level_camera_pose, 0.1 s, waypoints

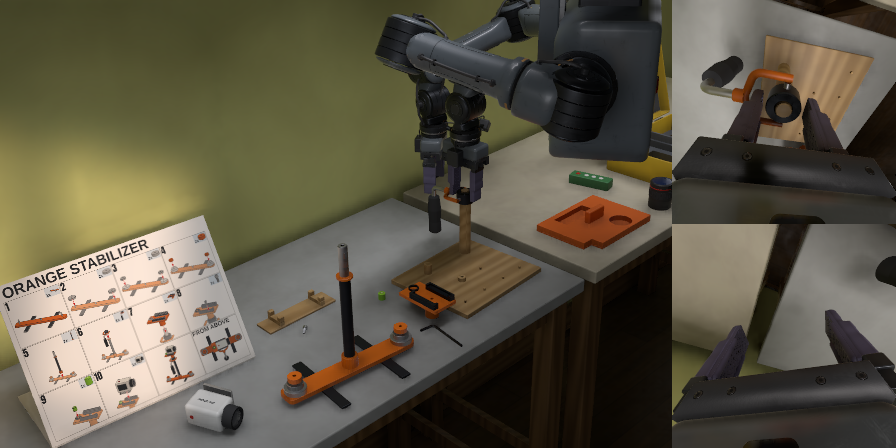R 189 945 2053, 0 100 0, -30 0 -96, 94. L 239 882 1842, 0 100 0, 69 0 -73, 49. Base. Camera 1049, -3 46 89, 100 6 0
R547736763500600500470500404094 L560720710500600500569500427049 B500500500

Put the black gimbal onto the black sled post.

L560720710500600500569500427010
